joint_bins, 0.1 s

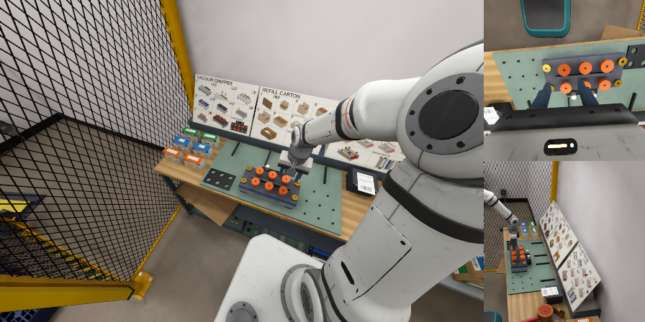R joints -28 12 129 0 39 22, 397 176 1014, 0 0 -100, -10 100 0, 53. Torso joints 549. Base. Camera -9 184 1573, 55 28 -79, 46 -89 0

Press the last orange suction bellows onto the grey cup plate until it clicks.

done
